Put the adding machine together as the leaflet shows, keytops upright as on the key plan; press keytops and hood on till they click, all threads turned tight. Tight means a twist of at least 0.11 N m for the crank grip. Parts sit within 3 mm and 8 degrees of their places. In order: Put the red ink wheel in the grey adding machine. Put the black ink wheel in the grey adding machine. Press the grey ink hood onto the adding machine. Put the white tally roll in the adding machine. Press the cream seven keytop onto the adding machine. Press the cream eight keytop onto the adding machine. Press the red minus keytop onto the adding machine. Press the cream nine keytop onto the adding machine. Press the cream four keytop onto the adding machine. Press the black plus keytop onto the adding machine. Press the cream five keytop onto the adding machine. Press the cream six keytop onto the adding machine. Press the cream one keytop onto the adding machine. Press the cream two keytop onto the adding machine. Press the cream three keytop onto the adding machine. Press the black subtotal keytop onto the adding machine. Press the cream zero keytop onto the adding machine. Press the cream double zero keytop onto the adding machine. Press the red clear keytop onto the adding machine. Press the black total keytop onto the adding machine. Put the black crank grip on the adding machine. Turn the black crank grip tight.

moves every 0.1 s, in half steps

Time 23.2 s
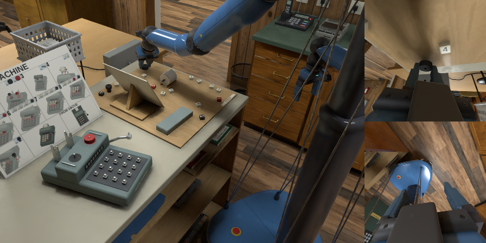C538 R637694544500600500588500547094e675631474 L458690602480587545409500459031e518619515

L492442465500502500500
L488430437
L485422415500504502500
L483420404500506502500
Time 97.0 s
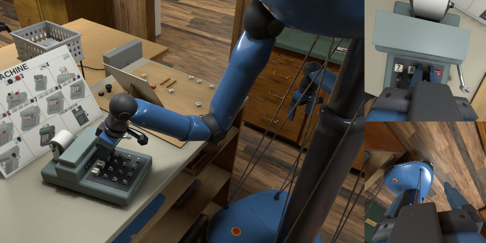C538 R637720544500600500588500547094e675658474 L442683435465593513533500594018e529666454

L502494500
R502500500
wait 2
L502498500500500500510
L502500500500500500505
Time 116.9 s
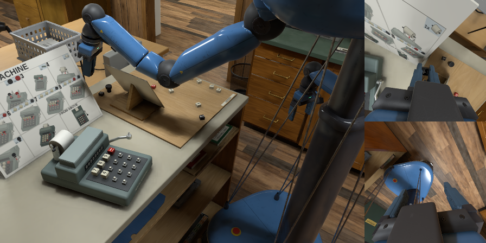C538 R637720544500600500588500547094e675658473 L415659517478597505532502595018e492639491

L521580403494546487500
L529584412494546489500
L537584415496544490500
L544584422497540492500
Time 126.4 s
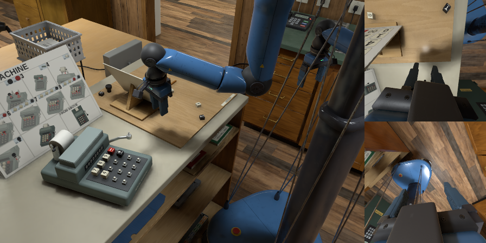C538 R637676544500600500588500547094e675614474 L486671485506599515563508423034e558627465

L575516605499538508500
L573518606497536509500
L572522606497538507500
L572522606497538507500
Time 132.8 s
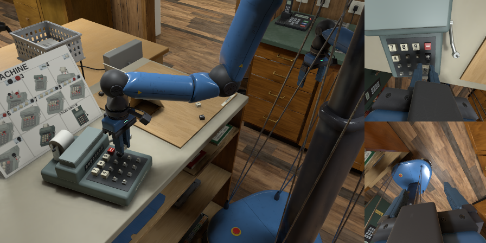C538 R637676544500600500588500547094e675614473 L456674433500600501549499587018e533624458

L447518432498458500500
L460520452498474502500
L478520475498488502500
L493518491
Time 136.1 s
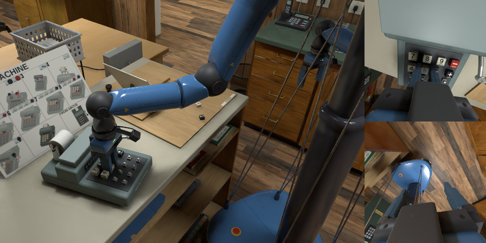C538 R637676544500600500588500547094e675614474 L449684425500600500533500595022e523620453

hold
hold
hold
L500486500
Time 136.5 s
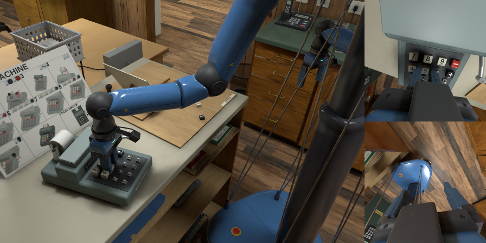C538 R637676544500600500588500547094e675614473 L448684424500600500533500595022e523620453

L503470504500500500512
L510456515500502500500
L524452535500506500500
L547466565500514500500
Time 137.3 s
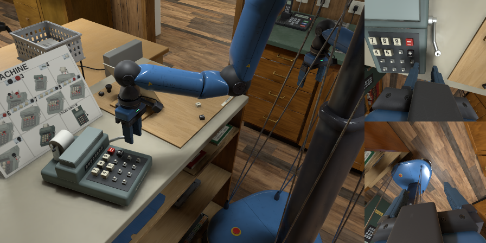C538 R637676544500600500588500547094e675614474 L466674451500600499549501587034e544627463

L576508611502524498500
L576510611502524498500
L576510611502522498500
L578512609502522500500
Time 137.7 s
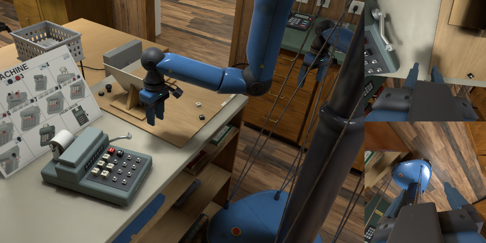C538 R637676544500600500588500547094e675614474 L482675476501600499564500577034e560627465

L578516609502524500500
L580518609502524498500
L580520607502522498500
L582522607502522500500
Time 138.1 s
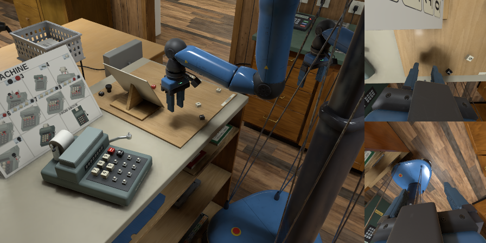C538 R637676544500600500588500547094e675614474 L499679500501600498576501565034e567627459

L581526605504524499500
L581528601504522499500
L575530591504520499500
L556532570502514500500
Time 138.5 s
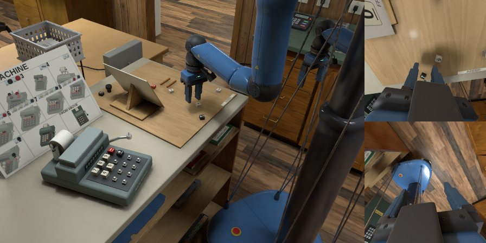C538 R637676544500600500588500547094e675614474 L516685521500600499586501551034e563627457

L535530543502508500500
L518522522
L505512507
hold
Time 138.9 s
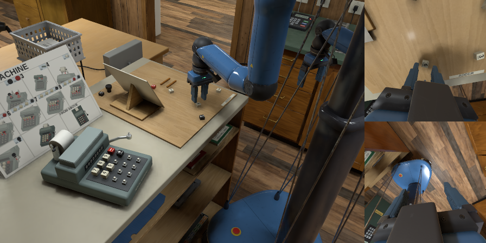C538 R637676544500600500588500547094e675614474 L521689527500600500588501548034e561627458

hold
hold
L500514500
L500526502500502500500
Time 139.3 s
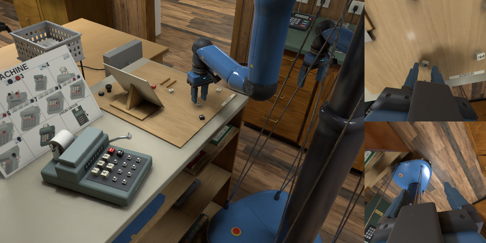C538 R637676544500600500588500547094e675614473 L521691527500600500588500548034e561627458

L500528502
L500526500
L500518498
L500508500
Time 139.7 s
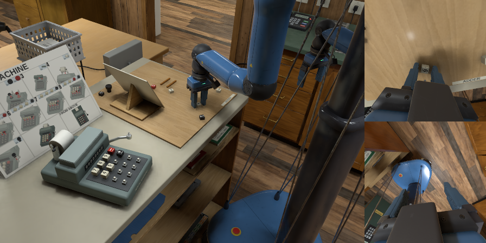C538 R637676544500600500588500547094e675614474 L521696527500600500588500548034e560627459

hold
hold
L500500500500500500466
hold
hold
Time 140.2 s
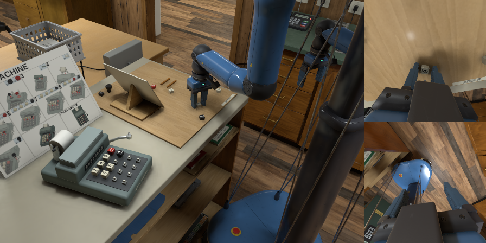C538 R637676544500600500588500547094e675614474 L521697528500600500588500548033e560627459

hold
hold
hold
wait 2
L500486500
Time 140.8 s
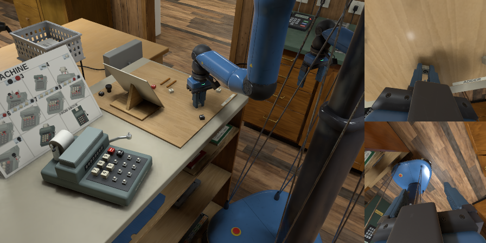C538 R637676544500600500588500547094e675614474 L521697528500600500588500548018e560627459

L498470498
L490458487500494500500
L479452471500484498500
L461458447498466498500
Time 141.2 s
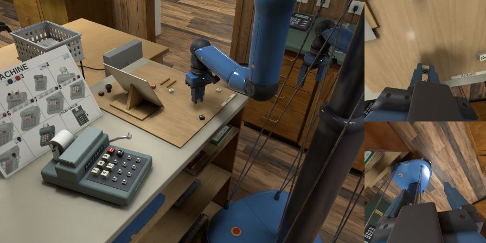C538 R637676544500600500588500547094e675614474 L518688524500600500585499553018e562627457

L444470426498448498500
L436478413498440500500
L435482411496436501500
L435484409496434501500
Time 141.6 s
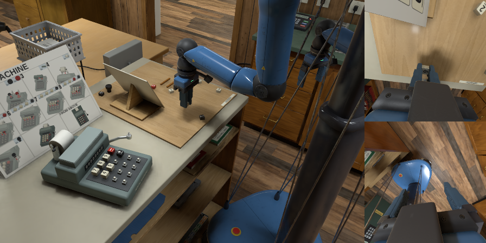C538 R637676544500600500588500547094e675614473 L507683509501600500560499580018e567627457

L435484409496436501500
L435484409496436501500
L435484409496436501500
L437484409496436501500
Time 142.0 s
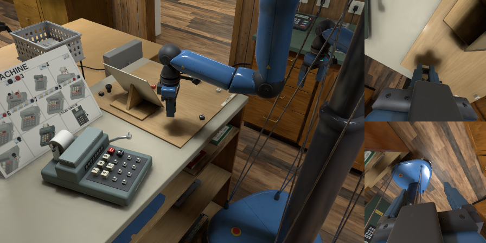C538 R637676544500600500588500547094e675614473 L492679486502600499509500600018e566627462

L437484407496436503500
L437484407496438503500
L437484407498438502500
L435486407498436502500
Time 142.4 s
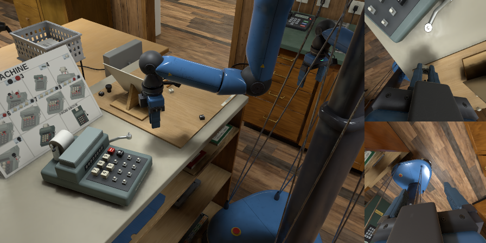C538 R637676544500600500588500547094e675614473 L480676468502600499468501595018e557627465

L435490407498434500500
L431492410498434500500
L429494412498436502500
L428500416499438504500
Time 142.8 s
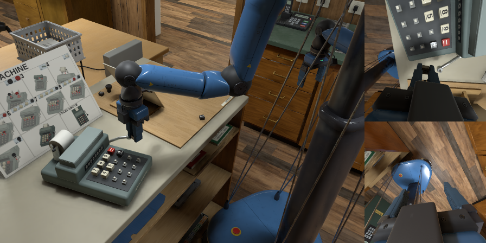C538 R637676544500600500588500547094e675614473 L464673446501600500422501563018e541626462

L432506426498442502500
L445516444500456502500
L462524464500474502500
L479524483498488502500
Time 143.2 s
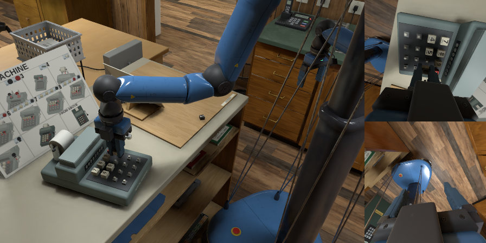C538 R637676544500600500588500547094e675614473 L452677433500600501406500534018e528622456

L493520495
L498512500
L500508502
hold
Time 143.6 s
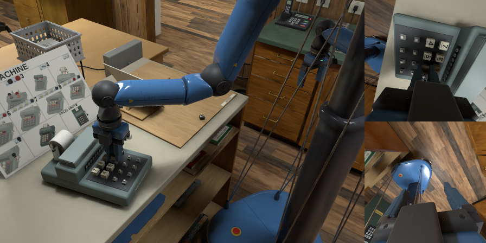C538 R637676544500600500588500547094e675614474 L451680432500600500406500533018e528622456

hold
hold
L502504500
L502510500
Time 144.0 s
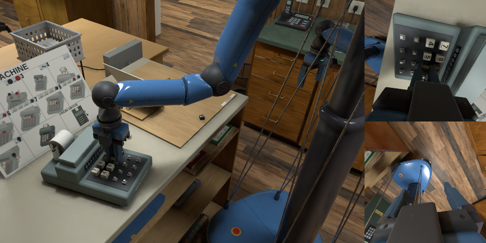C538 R637676544500600500588500547094e675614474 L451681432500600500406500533018e528622456

L502518502
L502520502
L502522500
L502526502
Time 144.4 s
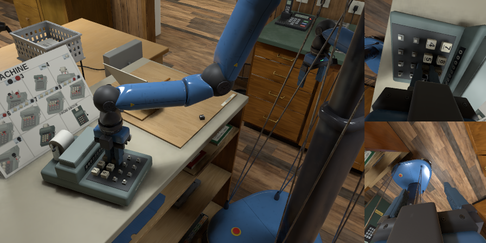C538 R637676544500600500588500547094e675614473 L451684432499600500406499533018e528622456

L502524502
L502526502
L502516502
L502504502
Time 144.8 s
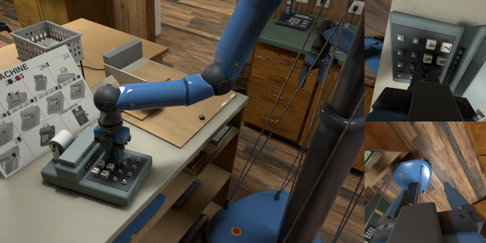C538 R637677544500600500588500547094e675614474 L451684432499600500406499533018e527622456

L500498502
L500496502
hold
hold
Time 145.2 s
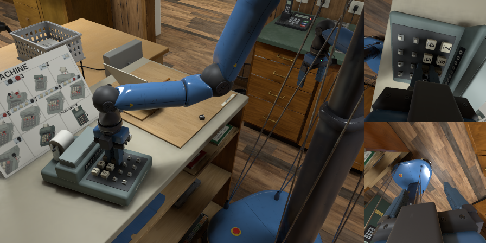C538 R637676544500600500588500547094e675614474 L451684432500600500406500533018e528622456

hold
hold
L500498502500500500510
L500500502500500500504
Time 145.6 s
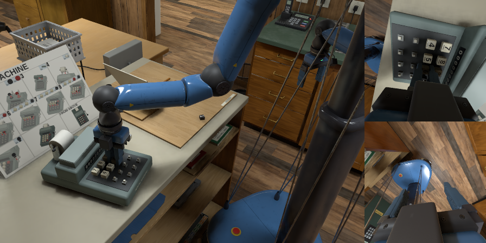C538 R637676544500600500588500547094e675614474 L451684432500600500406500533018e528622456

hold
hold
hold
hold
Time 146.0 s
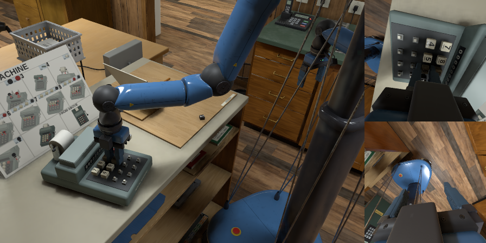C538 R637676544500600500588500547094e675614473 L451684432500600500406500533022e528622456

hold
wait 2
L500486500
L502472502500502500512
L512458512500504500500
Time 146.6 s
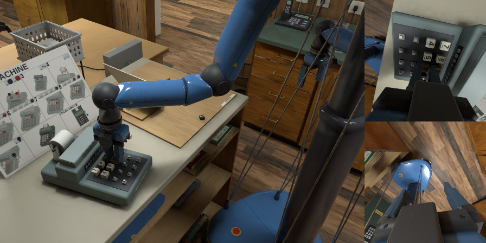C538 R637676544500600500588500547094e675614474 L451681432500600500406500533022e528622456

L527450528500506500500
L550456559500514500500
L568468586500522500500
L577480601500526500500
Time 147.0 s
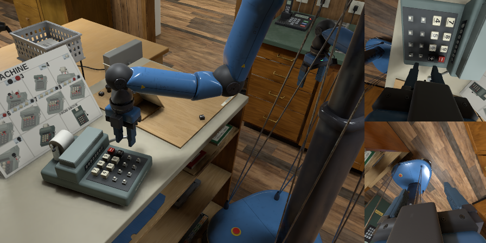C538 R637676544500600500588500547094e675614474 L461672445499600500410500543034e539626461

L577490605500526498500
L575496605502526498500
L572500608502528498500
L568504611502528500500
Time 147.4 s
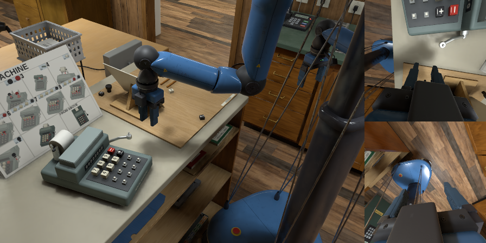C538 R637676544500600500588500547094e675614474 L477670468500600499420500560034e556627465

L565506613502526500500
L561508616502526500500
L557510618502526498500
L551514619502526498500
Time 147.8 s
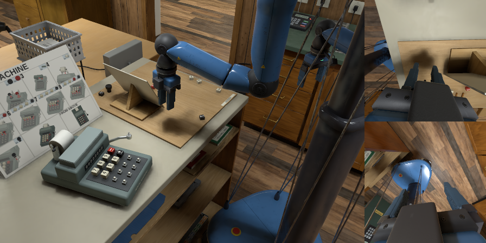C538 R637676544500600500588500547094e675614474 L490672494500600499434500575034e563627463

L546516622502526500500
L544518623502526500500
L540520623502526498500
L536522626502526498500
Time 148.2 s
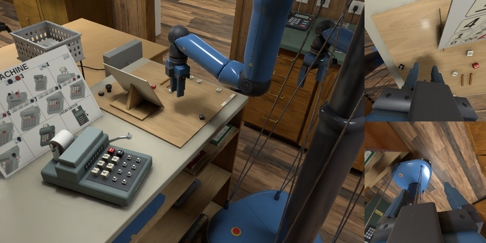C538 R637676544500600500588500547094e675614474 L500675520500600499450501587034e556627465

L534524628502524500500
L534524626502524500500
L532522625502526498500
L532522627502526498500
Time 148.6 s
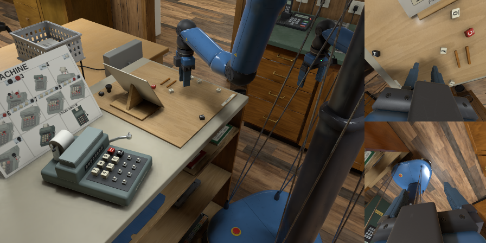C538 R637676544500600500588500547094e675614474 L507681548500600499467501595034e548626480

L532524627502524500500
L531524621502522500500
L530524611502520500500
L522522586504516499500
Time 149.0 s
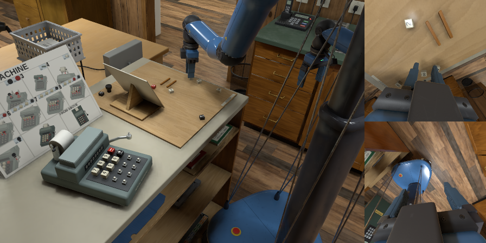C538 R637676544500600500588500547094e675614473 L513686574500600499484501599034e543619501

L513520557504510499500
L507514529
L501508508
L500504500
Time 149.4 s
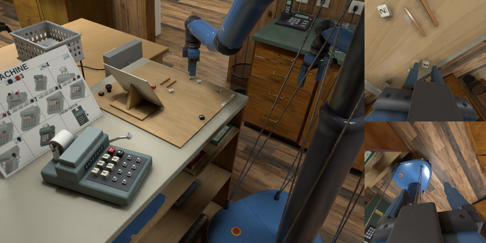C538 R637676544500600500588500547094e675614473 L515689582500600500488500599034e541615508

hold
hold
hold
L500514500
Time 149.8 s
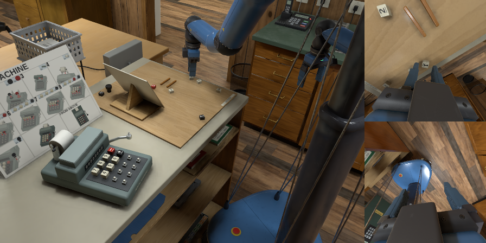C538 R637676544500600500588500547094e675614473 L515690582500600500488500599034e541615508

L498526500500502500500
L498528500
L498524500
L500518500
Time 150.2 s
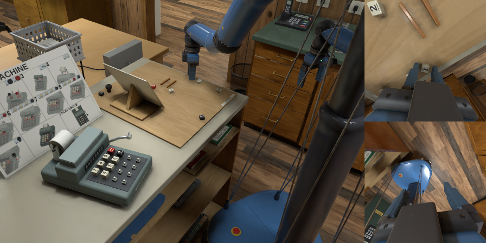C538 R637676544500600500588500547094e675614474 L514695582500600500489500599034e541614510

L500508500
hold
hold
L502500500500500500466
hold
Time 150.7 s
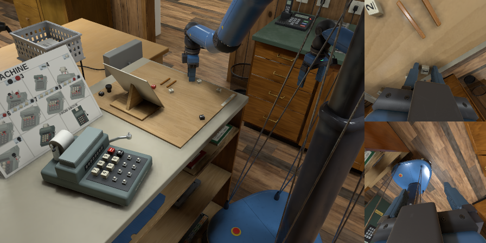C538 R637676544500600500588500547094e675614474 L515697582500600500489500599034e540614510

L500500500
hold
hold
hold
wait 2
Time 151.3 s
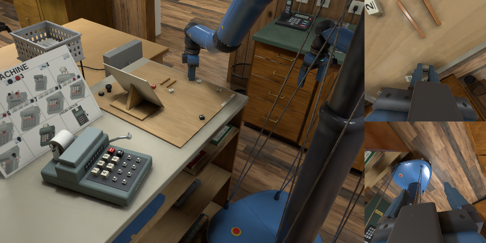C538 R637676544500600500588500547094e675614474 L515697582500600500489500599018e540614510

L500486500
L499472496
L497460478500498500500
L491456455500494500500
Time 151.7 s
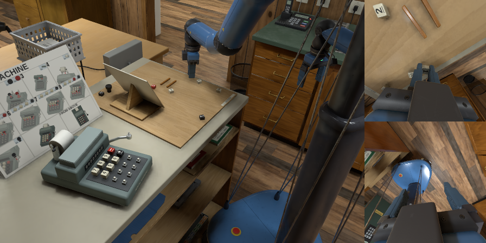C538 R637676544500600500588500547094e675614474 L514691580500600501488499599018e541616506

L484462422500488500500
L477472392500484500500
L473482379500480500500
L472486375498478500500
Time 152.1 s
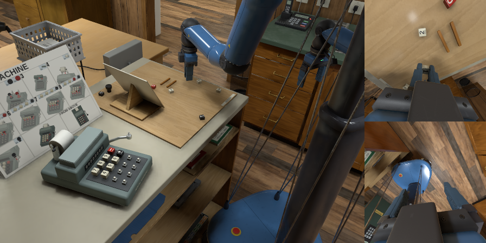C538 R637676544500600500588500547094e675614474 L510684559500600502477498597018e546624487

L470490375498478500500
L470490375498478500500
L468490375500478500500
L468492375500476502500
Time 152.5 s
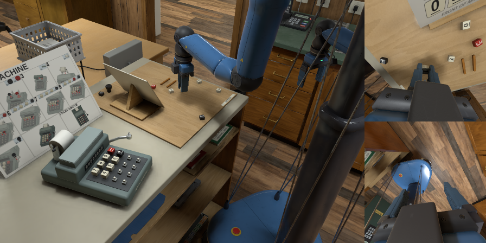C538 R637676544500600500588500547094e675614473 L503682532500600502461498592018e554627469

L466492376498476502500
L462490376498476500500
L460490377498476500500
L458490377498476500500
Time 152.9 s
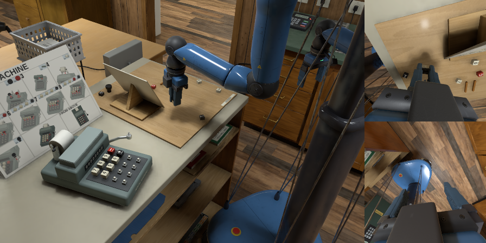C538 R637676544500600500588500547094e675614473 L496679505500600503445497583018e564627461

L457490379498474500500
L455490380496474501500
L451490380496476501500
L449492381498474500500
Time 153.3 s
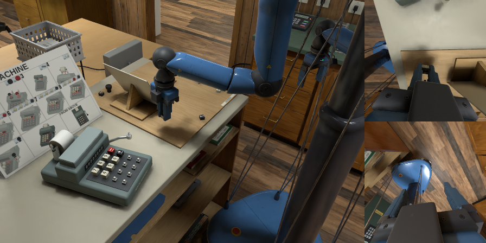C538 R637676544500600500588500547094e675614473 L486677478499600502430498572018e565627464

L445494383498474500500
L443494383496474501500
L441494384496474499500
L439494384498474498500
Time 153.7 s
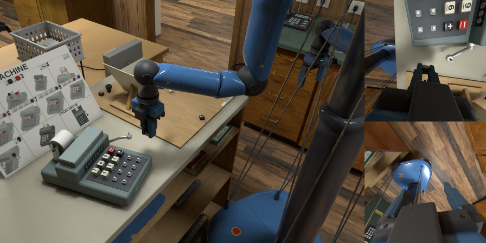C538 R637676544500600500588500547094e675614473 L474676453499600502417499556018e553627464

L437496384498474498500
L437498386496474501500
L438500388496476501500
L441504396498480500500
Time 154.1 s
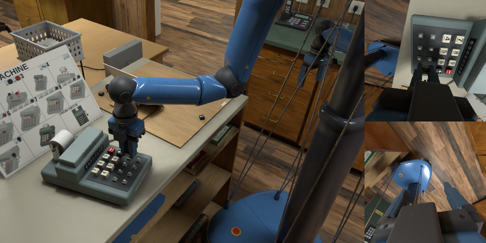C538 R637676544500600500588500547094e675614473 L461675428500600501408500539018e535625457

L452508416498486500500
L464512441498492500500
L481516469
L494516491
